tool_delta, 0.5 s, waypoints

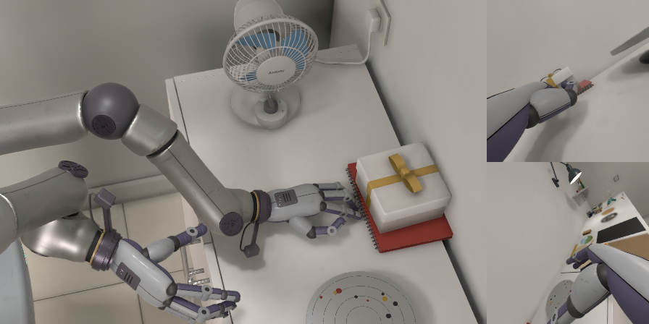R -61 1085 592, 86 35 37, 37 7 -93, 106, tips 16 -12 136, 28 115 137, 5 116 138, -18 116 134. L 151 1382 841, 57 82 7, -79 57 -21, 2, tips 57 -96 81, 28 -114 137, 6 -114 138, -18 -115 134. Camera 1362, -1 81 59, 100 1 0

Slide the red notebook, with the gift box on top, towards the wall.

L506517416500500500601t463604557i500500501m500499500r500499500
